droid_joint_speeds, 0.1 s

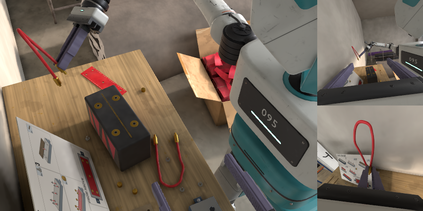R joints 92 104 -76 108 -57 50 -3, 481 -430 323, 76 43 -48, 23 -88 -42, 12. L joints 47 34 -9 113 -57 76 -28, 380 65 428, -9 -99 -7, -100 9 2, 128. Torso joints 389. Base. Camera 569 285 959, -30 -56 -77, -88 47 0

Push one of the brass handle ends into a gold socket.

[0.12, 0.43, -0.51, 0.46, 0.31, -0.56, -1.06, 1.00, 0.00, 0.00, 0.01, 0.00, 0.00, 0.00, 0.00, 0.00, 0.000, 0.000, 0.000, 0.00]
